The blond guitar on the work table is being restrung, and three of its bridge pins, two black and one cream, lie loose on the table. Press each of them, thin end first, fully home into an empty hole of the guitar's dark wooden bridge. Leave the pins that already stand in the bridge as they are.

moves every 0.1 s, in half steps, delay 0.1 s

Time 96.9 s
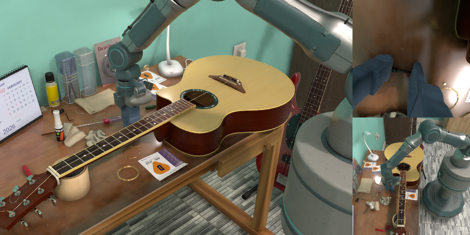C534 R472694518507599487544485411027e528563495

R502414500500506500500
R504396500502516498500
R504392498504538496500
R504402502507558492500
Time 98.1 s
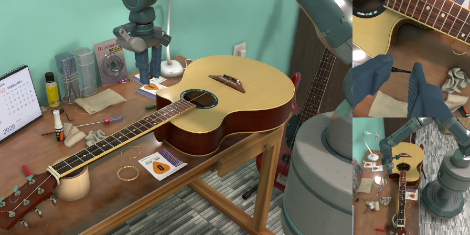C534 R482656535504600494430499429027e546540494

R534498559510588499500
R536496559512588501500
R536496559510588501500
R536498559510588501500
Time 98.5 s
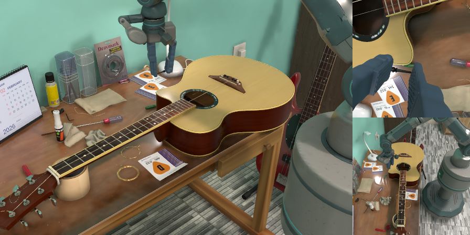C534 R488656546504600499403503477027e550539498

R536500559510588501500
R536498559512588503500
R536496559512586505500
R536496559510584505500
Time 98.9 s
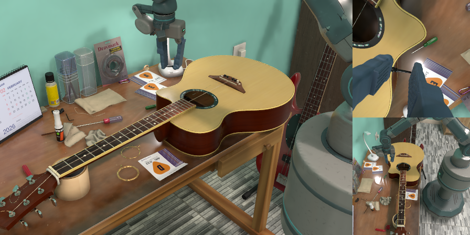C534 R496657559504600504409502541027e553539503

R536496561510584505500
R538498561510584505500
R539496563512584507500
R541496567511584509500
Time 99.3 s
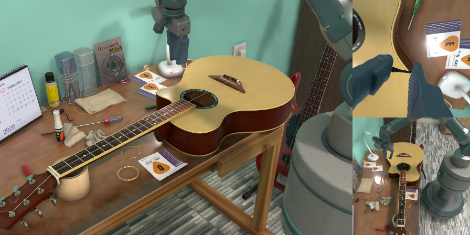C534 R503656571504600508449495586027e557540508

R541500569511580509500
R539510567509574509500
R532532555510564507500
R523548540508554507500
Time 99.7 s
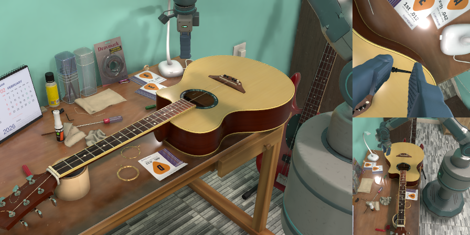C534 R513658587505599513512486598027e560543514

R515552519506536504500
R505540508504518502500
R502522500
R500506498500502500500
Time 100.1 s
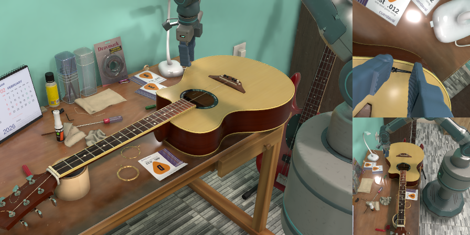C534 R515668592506599515534484593027e559549519

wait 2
R502498498
hold
R500502498
R500510498500502500500
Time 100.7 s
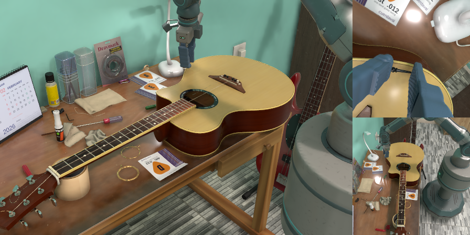C534 R515669592506599515535484592027e559549519

R500514498
R500510500
R500504500
R502502498
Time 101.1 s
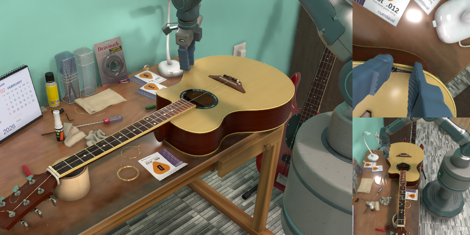C534 R515671592506599515535484592027e558551520

hold
hold
R500498498502500500510
R500498498502500500506
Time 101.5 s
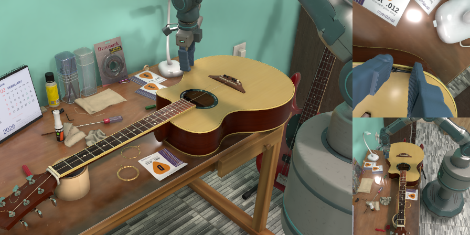C534 R515672591506599515535484592027e558551520

R500498498500500500500
hold
hold
hold
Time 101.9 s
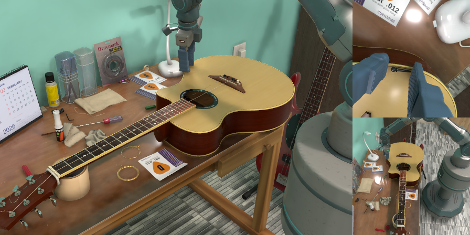C534 R515672591506599515535484592033e558551520

hold
R502486500500496500500
R500474498498488500482
R497474492494460496500
